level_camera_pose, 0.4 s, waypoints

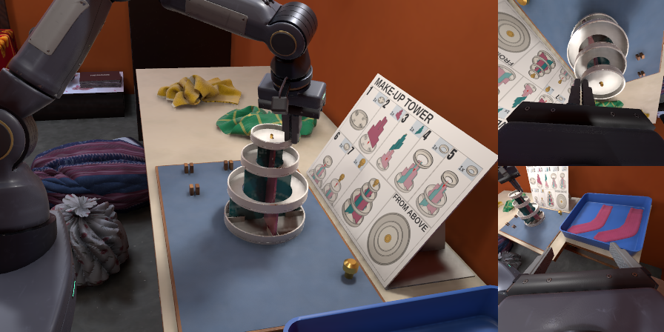R -18 326 163, 57 52 63, 69 11 -72, 110. L 102 380 797, 12 95 30, -93 1 36, 3. Camera 600, 3 49 87, 100 -5 0
R495581291557552563569511428110 L526595449512595530407501536003

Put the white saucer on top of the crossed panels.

R496581291 L526595449512595530407501536016
